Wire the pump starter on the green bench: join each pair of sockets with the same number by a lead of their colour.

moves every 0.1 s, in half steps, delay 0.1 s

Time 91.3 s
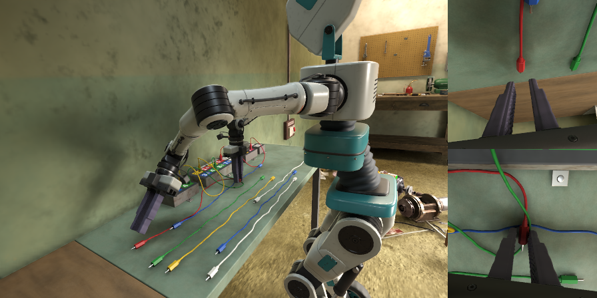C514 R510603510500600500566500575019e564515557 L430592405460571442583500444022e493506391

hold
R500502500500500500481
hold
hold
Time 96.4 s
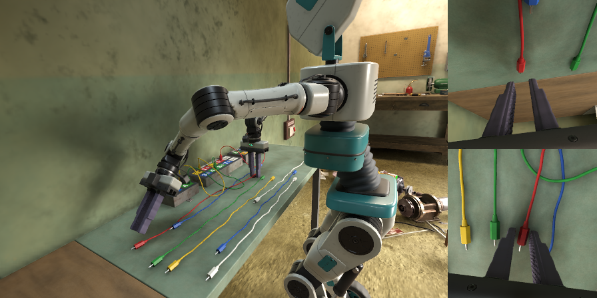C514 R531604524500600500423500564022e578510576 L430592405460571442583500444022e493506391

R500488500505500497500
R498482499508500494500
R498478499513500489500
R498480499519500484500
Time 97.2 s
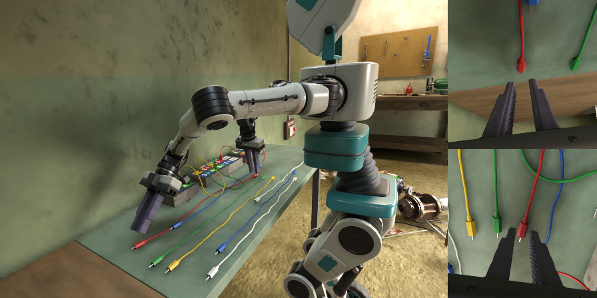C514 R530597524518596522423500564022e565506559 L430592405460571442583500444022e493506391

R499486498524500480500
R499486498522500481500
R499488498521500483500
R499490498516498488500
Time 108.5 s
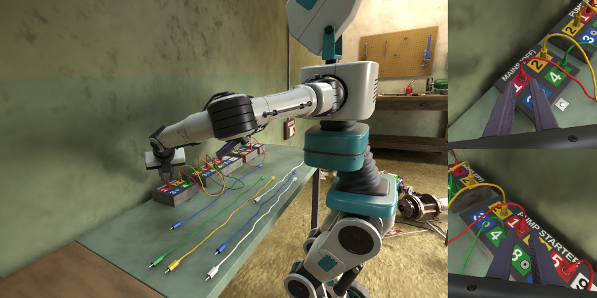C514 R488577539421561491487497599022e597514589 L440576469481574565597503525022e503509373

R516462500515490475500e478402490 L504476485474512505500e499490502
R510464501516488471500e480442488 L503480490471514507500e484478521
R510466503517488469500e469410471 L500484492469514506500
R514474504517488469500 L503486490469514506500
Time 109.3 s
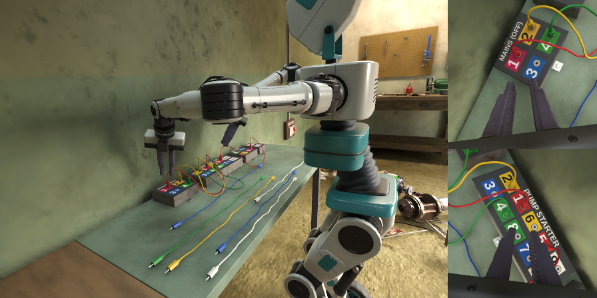C514 R497567541455590500465482592022e588485580 L442571461483594530598518500022e498502381

R546520514518488470500 L514524464469514506500
R548522515518488470500 L514524464469514506500
R547522517518488472500 L514522464469514506500
R545520516516488471500 L512520464469514506500
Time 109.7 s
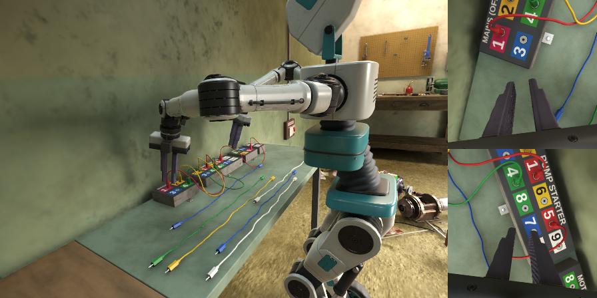C514 R508572545476596510452479585022e584483577 L445577453481598509597521484022e497501383

R545520516517488469500 L511520466470514504500
R545522516518488470500 L511520466470514504500
R543524516518488470500 L511520466469514506500
R541524515518488472500 L511518466469514506500e493490519
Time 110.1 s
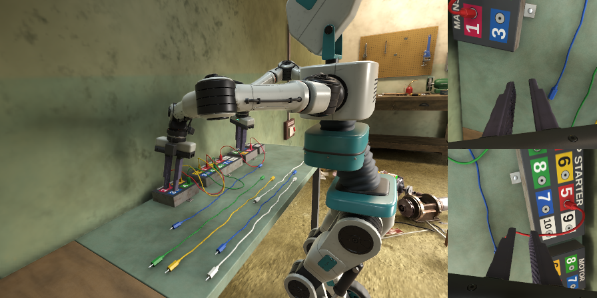C514 R518577548497597523439480577022e578484572 L448581446476597489593519469022e495501386

R541524515518488472500e471506469 L511518468469514506500e490492522
R541524515518488470500 L508514469469514506500
R541524515518488470500 L510516470469514506500
R541524515516490471500 L511516468469514506500
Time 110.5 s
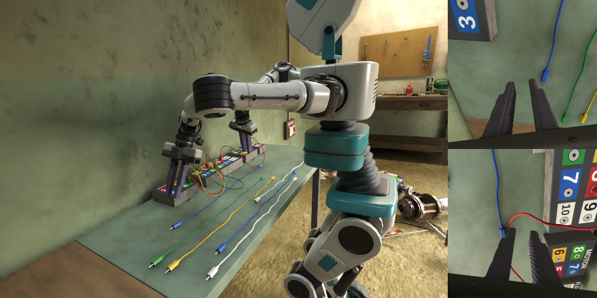C514 R527582552516592537428485568022e572486565 L450584438469590469588514455022e493500391

R541522517516488471500 L510514470469514506500
R541522517518488470500 L508514469469514506500
R538522514518488472500 L508516471471514507500
R536524514516488473500 L510518472474512505500
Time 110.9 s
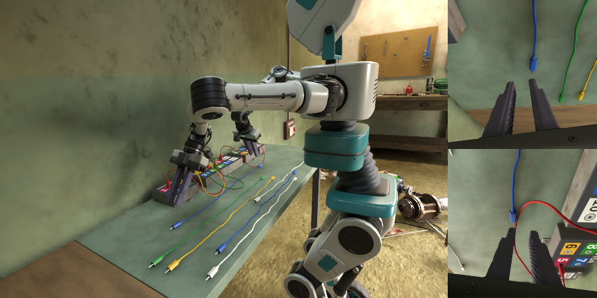C514 R536587556531580550420494560022e566492559 L452588432461579453582507443022e491501397

R530522512514490479500 L509518475476510504500
R522522510510494484500 L504518485482508504500
R513518506507496489500 L503516490489506501500
R506514502503498495500 L502512494494502500500
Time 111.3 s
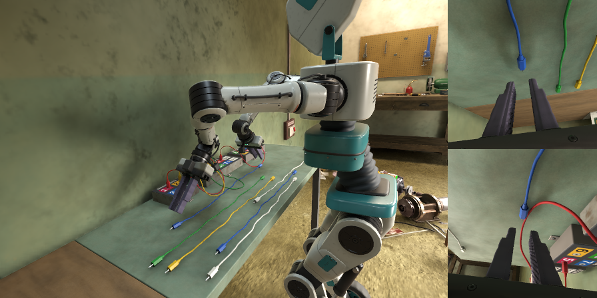C514 R541592558538571559416500555022e563498554 L453592428456571446578500437022e490504401

hold
L500502500
R500500500
hold
R500502500 L500502500
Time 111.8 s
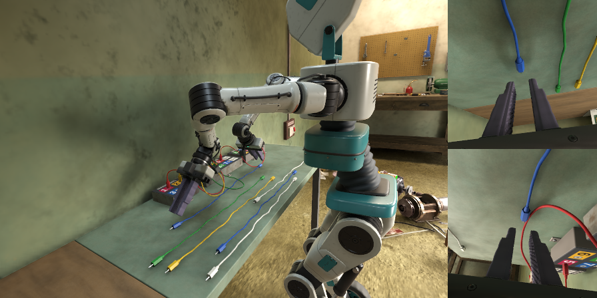C514 R541593558539571559416500555022e562499554 L453592427456571445578500437022e489504402

R500508500 L500508500500502500500
R500516500 L500516500
R500526500 L500526500500504500500
R502534499 L498534499
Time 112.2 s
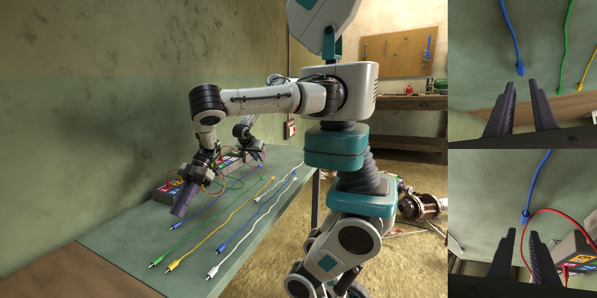C514 R542597558539571559416500555022e562501553 L453597427455571446577500436022e489506402

R501534498500502500500e501534504 L501534498500502500500e501524498
R501528498e504538507 L500528500502502501500e502524494
R502518501e501524502 L500520500e501514496
R500510500 L500510500
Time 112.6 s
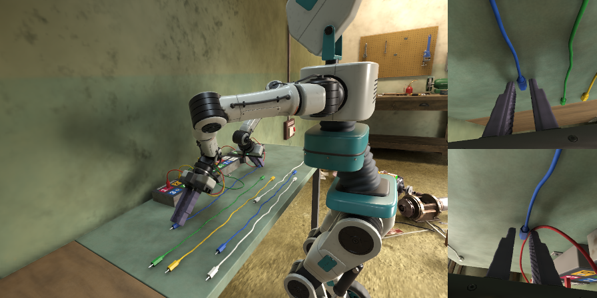C514 R542602558539570559417500556022e562508554 L453602427454571446576500435022e489511403

R500508500 L500504500
hold
R500508500498500499478 L500502500500500500478
hold
hold
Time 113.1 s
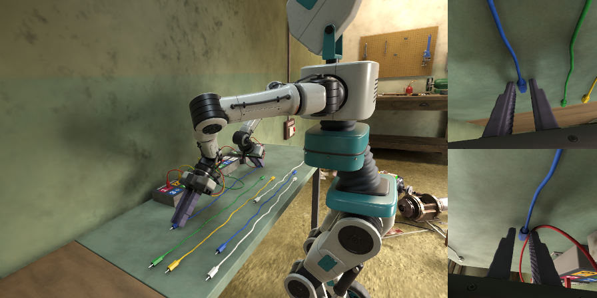C514 R542602558539570559417499556022e562508553 L453603427454571446576500435022e489511403

hold
hold
hold
hold
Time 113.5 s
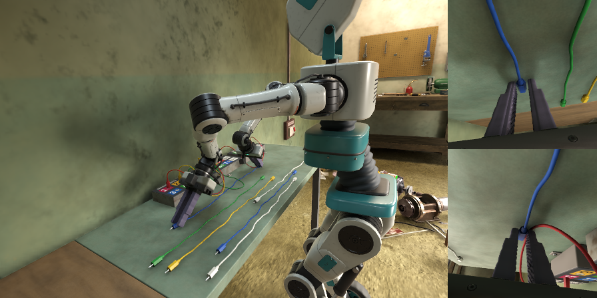C514 R541602558539570560417499556013e562508553 L454603427454571446576500435014e489511403

hold
hold
L498502501
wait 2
R505500497 L498494501
R507490498 L500484500
R512474493 L508470494
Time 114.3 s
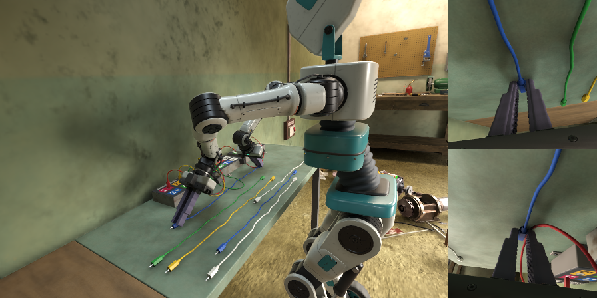C514 R542601558539571559417500556013e562507554 L453601427454571447576500435013e489510402

R520460487 L520460487
R533452476 L533452476
R544448468500500500500 L546448469500500500500
R543450462501500504500 L550452470504500501500
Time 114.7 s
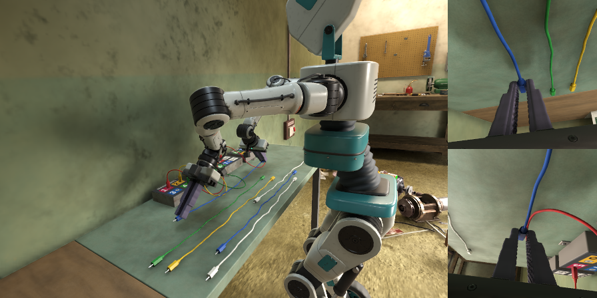C514 R549591553538571559416499555013e564498557 L461591423453571447575501434013e492505393

R534454457503502511500 L546458475509498505500
R513460458504504518500 L534462490519496507500
R491466462503504526500 L521464506525496509500
R476468465504504530500 L512468518528498510500
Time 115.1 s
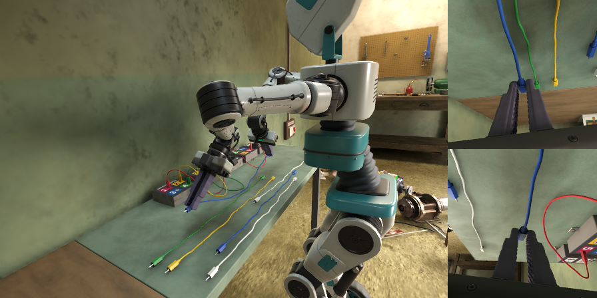C514 R551581543527575560419483557013e565490557 L469581421450576459576516437013e499503380

R465468468506504533500 L506470524532498511500
R461470467505504535500 L503470526532496511500
R461472467505504535500 L503472528533494509500
R459472468505506535500 L502474530533494507500
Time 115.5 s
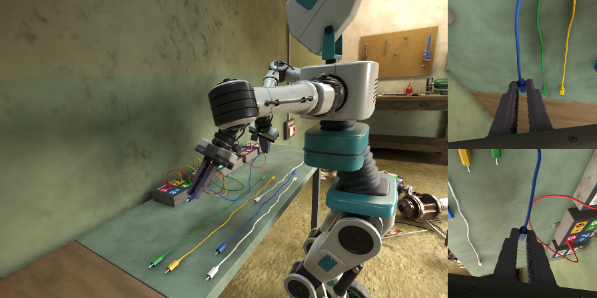C514 R544575536510577562427463558013e565483552 L470575426445580475576535445013e505504370

R457472468505508535500e495472465 L502474530534494503500
R457474468505508535500 L502476532535492501500
R456476470503508534500 L502478532535492501500
R454480471499510533500 L499480533533492499500
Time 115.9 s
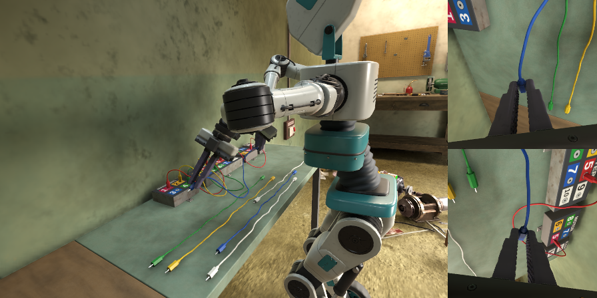C514 R535569529494576565443444560013e564478544 L470569433444583493578549461013e512505363

R452482471496510532500 L499484535534490497500
R451486468490508530500 L495488534534488497500
R448490469484506529500 L493488535532488496500
R446494471478506527500 L492492537532488496500
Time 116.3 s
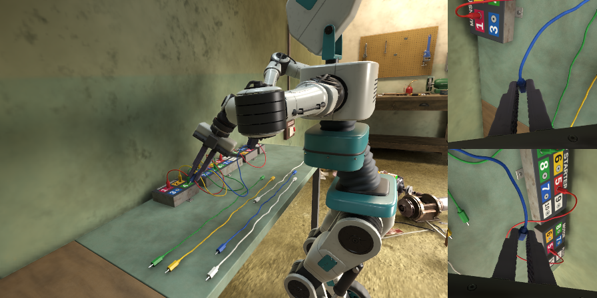C514 R524566522480578560462438568013e564477542 L469566441446584510582555482013e516506360

R445498473475504524500 L487494540532486498500
R445500475473502524500 L483494539531484500500
R442500476473500524500 L483496539530484498500
R441498482471500521500 L481498540529488491500
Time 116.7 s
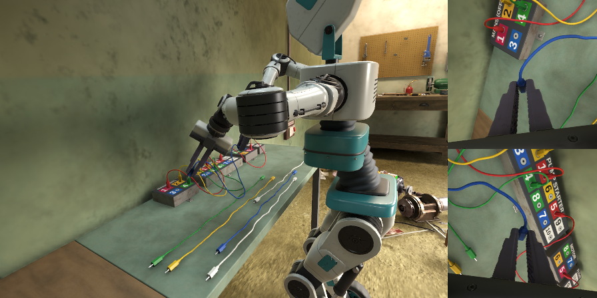C514 R509565515465584542476449583013e565478547 L465565451446580525584554507013e516506360

R440498486471500521500 L478496542529492485500
R439498490471500523500 L476498543528496481500
R439498494471500523500 L473498545528498481500
R440496500471500521500 L472496544529498479500
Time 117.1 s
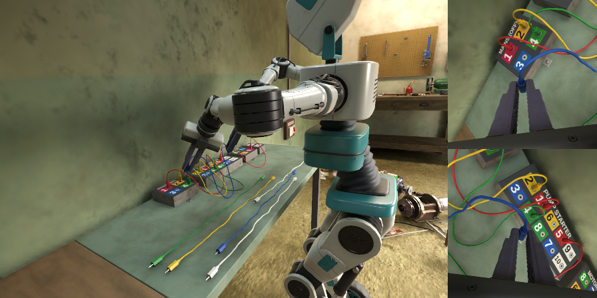C514 R496565513451584523483466592013e568482556 L459564460457580541590538521013e514505362

R441496505471500521500 L470496544527500476500
R442496509471500521500 L466498541527500478500
R445498512471500523500e522530543 L464498540527500478500e480488520
R448500515471502521500 L465502536527500478500
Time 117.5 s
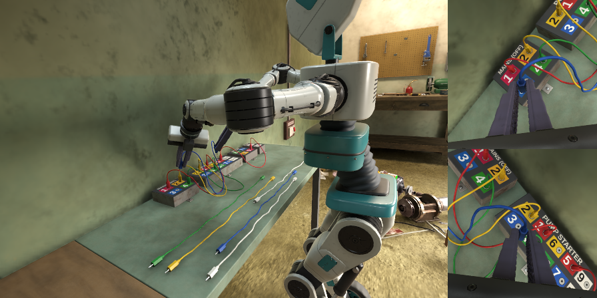C514 R484564515440579507487482598013e572488566 L453564468469578555595519526013e509504366

R457506515474500520500 L468506533524500480500
R466518512479500517500 L477522525521500483500
R477532508484500512500 L485534519516500488500
R489548503490500508500 L492548508510498492500
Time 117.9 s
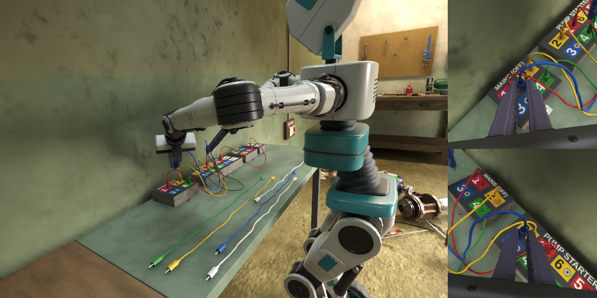C514 R476568518431572494489498599013e575498572 L447569474479571567596502527013e505504370

R496558501495500505500e499546504 L497558503
R499558502e496538499 L500558500
R500550500e495532495 L501550498e495506505
R502536501 L502536499e494508509
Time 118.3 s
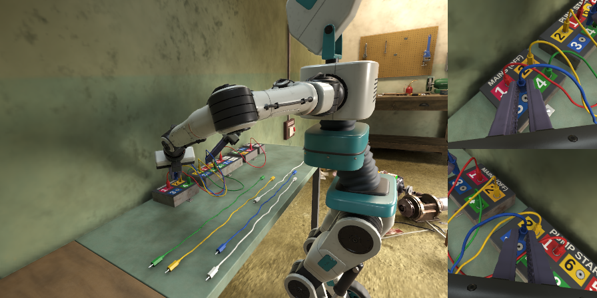C514 R476580518429570492489500599013e574507572 L447581475480570568596500528013e503506373

R502522501 L502522501
R500512500 L500512500
hold
hold
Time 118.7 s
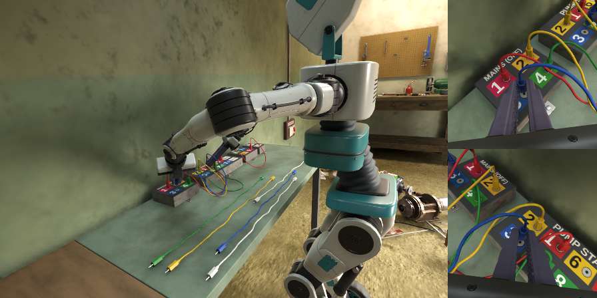C514 R476584518429570492489500599013e574509572 L447584475480570568596500528013e503507374

hold
R502502501502500501500 L500502500
R502506499504500501500 L499506502
R501512498506500500500 L499512502
R501516498 L502516501
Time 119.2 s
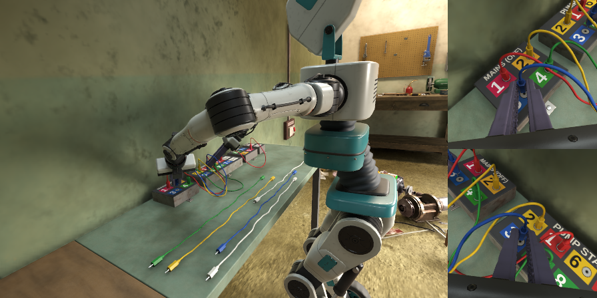C514 R476585518429570494489497599013e574510571 L447585475480570568596500528013e502508374

R500518500502502501500 L502516501
R502516501 L500514500
R502514501 L500514500
R500514500 L500514500
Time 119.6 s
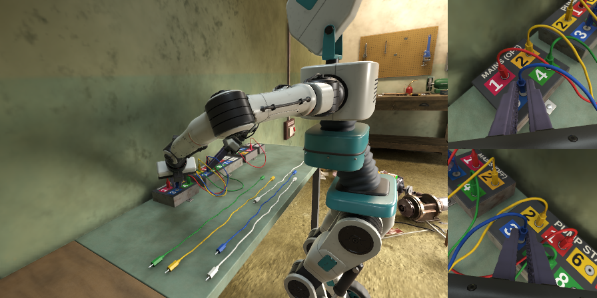C514 R476588518428569496490496599013e573513571 L447588475479569569596501528013e502509375

L500514500
hold
hold
hold
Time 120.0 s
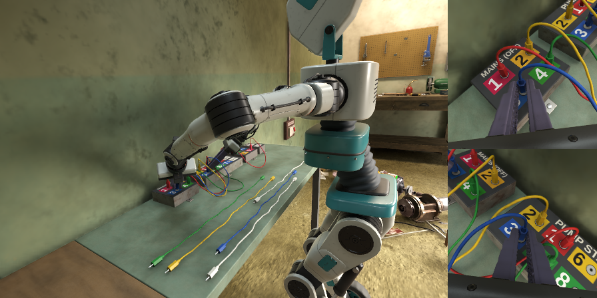C514 R476588518428570496490496599013e573514571 L447588475479570569596501528013e502509375

R500506500501498498510
R500506500501498498506
R500506500499500498500
hold
hold
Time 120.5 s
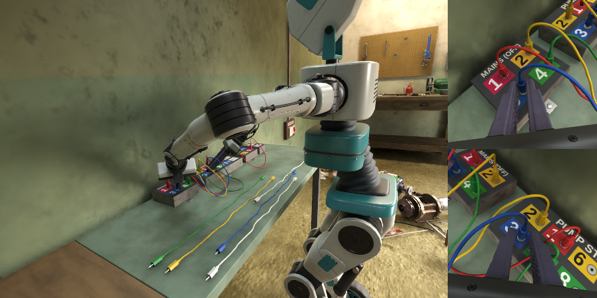C514 R476589518429570495489496599023e573514570 L447588475479570569596501528013e502509375

R498498501
R496498501
R494498500
hold
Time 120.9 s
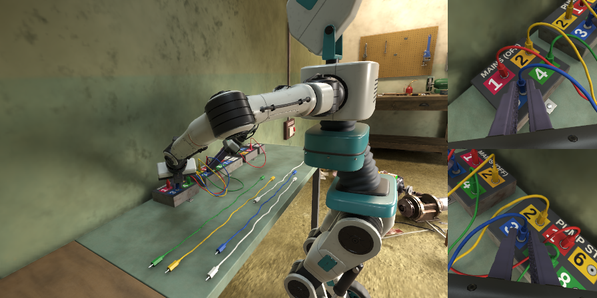C514 R476589518429570495489496599019e573513570 L447588475479570569596501528013e502509375

hold
R500500500500500500481
hold
hold
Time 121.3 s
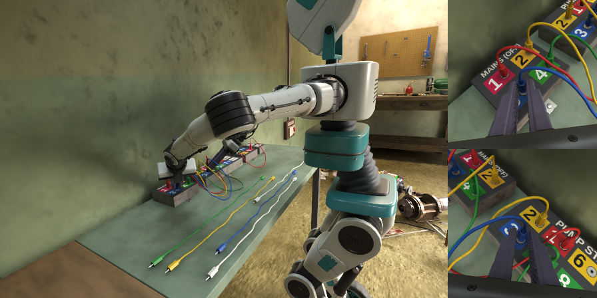C514 R476588518429570495489496599019e573513570 L447588475479570569596501528013e502509375

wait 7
R498502501
hold
hold
R499508502 L501514498499500498500
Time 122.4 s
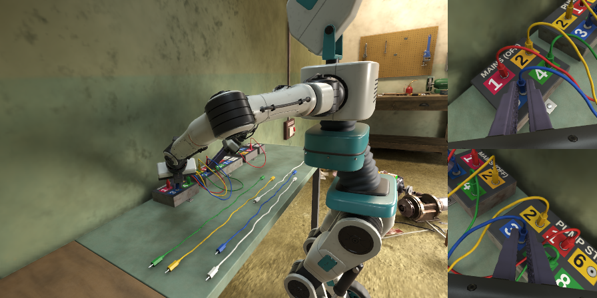C514 R475588518429570495489496599013e573513570 L447588475479570569596501528013e502509375

R499516502501500498500 L501520496497500497500
R501526502502500494500e494502492 L502530494494500498500
R505536503500500492500e490502489 L502540492490500497500
R508542502501502490500 L503546490489502495500
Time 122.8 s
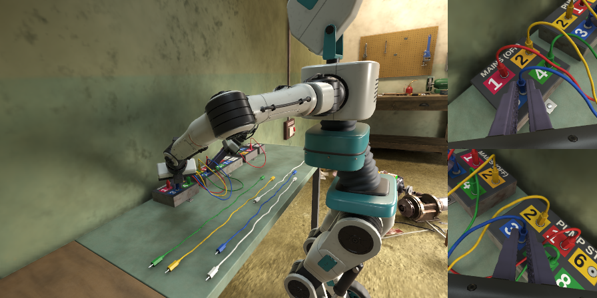C514 R475589518429570495489496599013e572513570 L447589475479570569596501528013e501509376

R510546503 L503550488
L503546488489500495500
R510544503501500488500 L503544488489500495500
R506532502501500490500 L502532492493500496500
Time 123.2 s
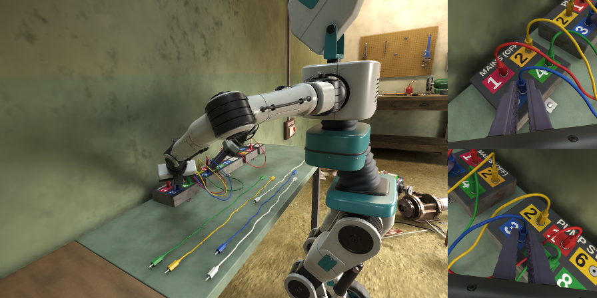C514 R475590518428570495489496599013e572514570 L447590475479570568596501528013e501510376

R503518503502500494500 L502518494495500497500
R501506502501500496500 L501506498497500497500
R499498502501500498500 L501498498499500498500
R499496502 L500496500501500498500
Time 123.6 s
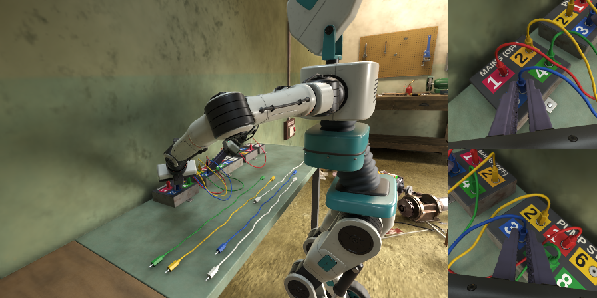C514 R475590518429570494489496599013e573514570 L447590475480570568596501528013e501510375

hold
hold
R499496502501502502510 L502496499500500500510
R499496502501502502509 L502496499500500500509
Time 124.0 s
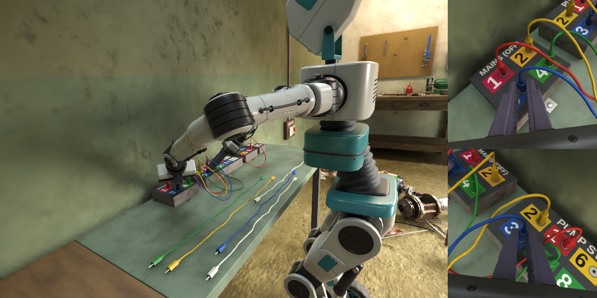C514 R475590518429571495489496599013e573514570 L447590475480570568596500528013e501509375

hold
hold
R500498500
hold
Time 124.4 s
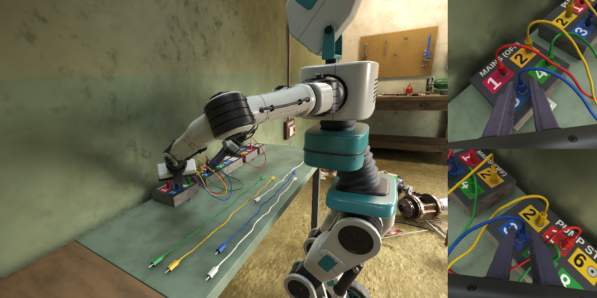C514 R475589518429570496490496599022e573513570 L447589475480570568596500528022e502509375

R501500498
R508494500 L502494492
R516486500 L504484485
R529472501e514472518 L507472473
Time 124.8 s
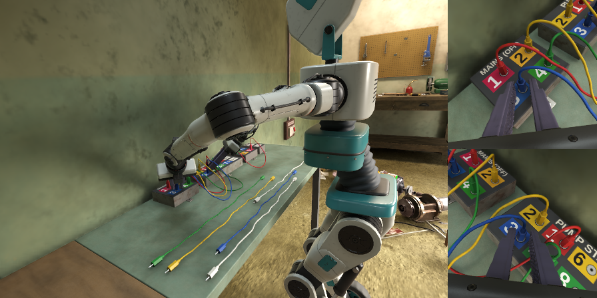C514 R477588518429570496490496599022e574513571 L447588473480570568596500528022e503509373

R539460502e522464527 L510462463
R545450504501498496500 L512452456498502501500
R545446502502496492500 L514448456491504502500
R537444500508494488500 L511450466485508502500
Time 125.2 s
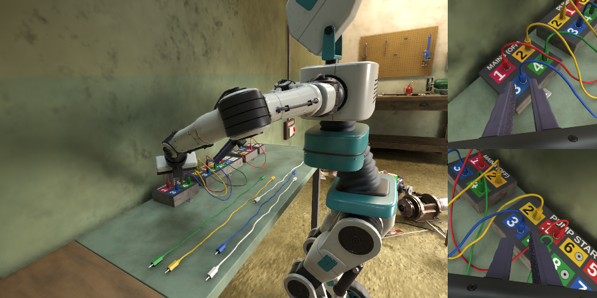C514 R486577519430572495488495599022e579503577 L450577464480572566596502527022e511507365

R527448501511492482500 L509458475479510503500
R518456501512488478500e496428482 L504470478474512503500
R516464500513486475500e494434478 L500480475470514504500
R523476498514486473500e492452477 L499492467467514506500
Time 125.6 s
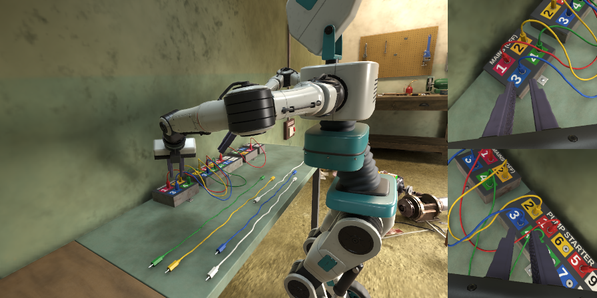C514 R492567519443582497479489597022e579488574 L451570458483583553598509517022e510505365

R530488496514486473500e490468477 L499506456465514505500
R535500495513486475500e489478478 L498514448467514506500
R539510494513486475500 L499520442467514506500
R541518494516486473500 L500522440467514506500
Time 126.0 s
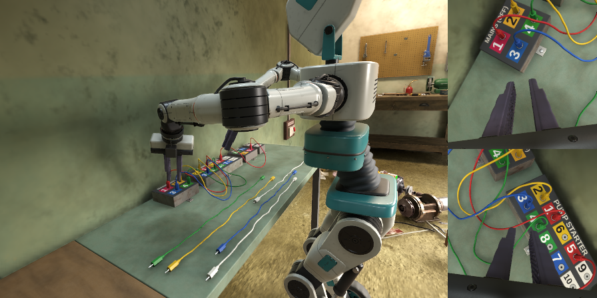C514 R499566518460592501465484592022e576483569 L451572447484593532599516503022e509504367

R540522496516486473500 L498522439465514505500
R540524496513486475500 L496522437465514505500
R540528496513486475500 L498522437467514506500
R540528496516486473500 L498522437467514506500
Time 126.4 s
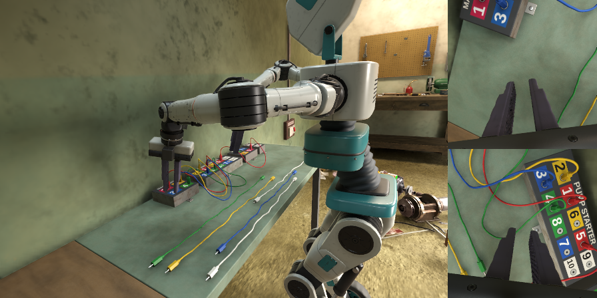C514 R509572517481598510450482585022e572483564 L451578431482598506597519486022e508504367

R540528496516486473500 L496520437467514506500e498494506
R540528498513486475500 L498518439465514505500
R540526498513486475500 L498516439465514505500
R540526498515486475500 L498518439467514506500
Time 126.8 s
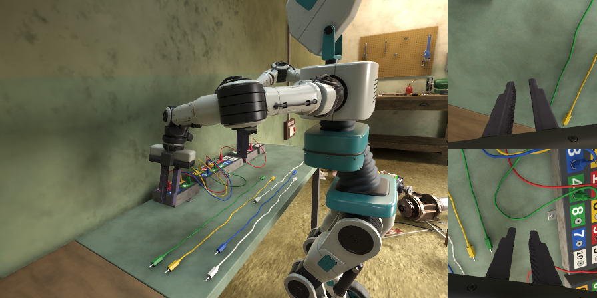C514 R517577517497598518439484578022e567486557 L450581419478597486594517472022e508503368

R540526496515486475500 L496518439467514506500
R540524498516486473500 L496518439467514506500
R537524500516486473500 L496516439467514506500
R538524498513486475500 L496516439467514506500
